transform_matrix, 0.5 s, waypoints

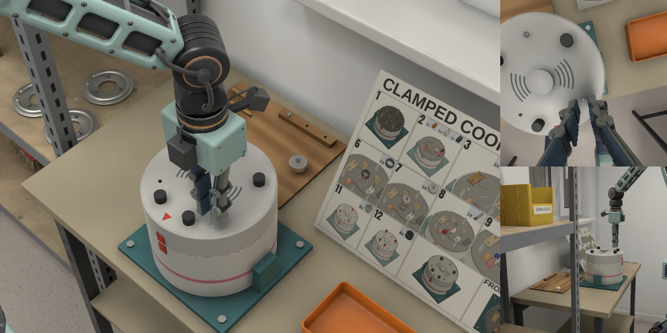R 408 -72 938, 0 0 -100, 13 -99 0, 16. Base. Camera 43 -602 1754, 42 51 -75, 76 -65 -2
matrix: 0.991 0.132 0.002 0.408 0.132 -0.991 -0.002 -0.072 0.002 0.003 -1.000 0.938; gripper: 0.016
base: 0.000 0.000 0.000

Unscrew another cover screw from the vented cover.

matrix: 0.994 0.107 0.003 0.409 0.107 -0.994 -0.004 -0.073 0.002 0.004 -1.000 0.919
